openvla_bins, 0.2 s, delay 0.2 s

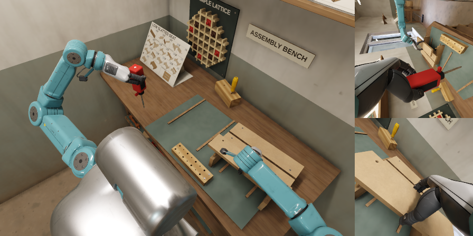R 288 192 854, 0 64 77, 72 -53 44, 73, tips 15 1 125, 24 89 126, 6 89 125. L -157 -162 799, 50 -8 86, -78 -48 40, 36, tips 15 -21 124, 24 -72 126, 6 -71 125. Base. Camera 959, 0 -64 -77

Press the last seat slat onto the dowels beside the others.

128 134 137 128 128 128 156 128 128 128 128 128 128 128 128 128 128 128 128 128 128 128 54 128 128 128 128 128 128 128 128 128 128 128 128
